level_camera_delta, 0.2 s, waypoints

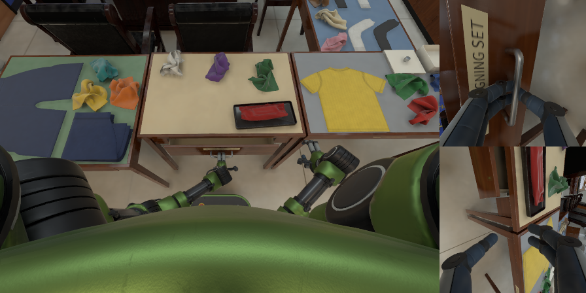R 387 756 274, 0 70 71, 0 -71 70, 49, tips 0 -34 145, 12 33 147, -12 32 147. L 9 958 317, 0 52 85, 0 85 -52, 0, tips 0 7 143, 12 1 142, -12 2 142. Base. Head 0 69. Camera 1638, 0 93 36, 100 0 0

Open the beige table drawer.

R500500499500500500501t500500500i500500500m500500500 L500499488499500500500t500476485i500512493m500512493 B500500500
